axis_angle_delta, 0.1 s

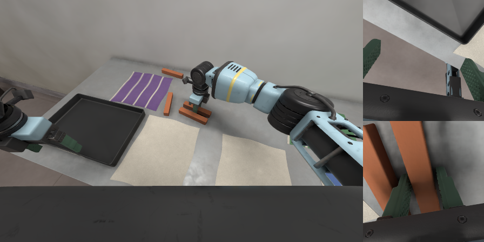R 604 -80 813, -1 0 -100, 86 -50 -1, 34. L 329 365 965, 0 0 -100, 0 -100 0, 110. Base. Head 0 55. Camera 181 0 1312, 57 0 -82, 0 -100 0

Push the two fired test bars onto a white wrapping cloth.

right position: 0.0 0.0 0.8; rotation: -0.77 0.62 -0.18 0.1; gripper: 4.0
left position: 0.0 0.0 0.0
base: 0.0 0.0 0.0
head: 0.1 0.0
